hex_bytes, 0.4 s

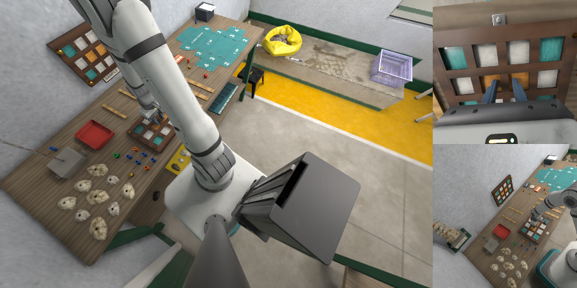R -297 635 425, 0 100 -1, -49 -1 -87, 32. Base. Camera 1486, 0 91 41, 100 0 0

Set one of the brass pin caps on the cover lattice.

80981F76B80080080FB48800800800
